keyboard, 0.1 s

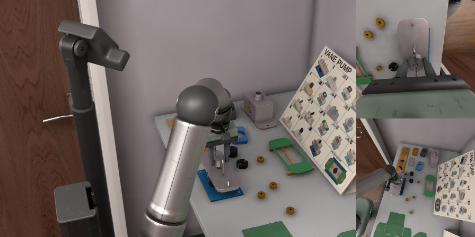R 82 1034 1363, 0 100 1, -96 0 -27, 39. Base. Camera 1993, -3 54 84, 100 5 0

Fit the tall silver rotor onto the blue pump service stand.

> f5 x10
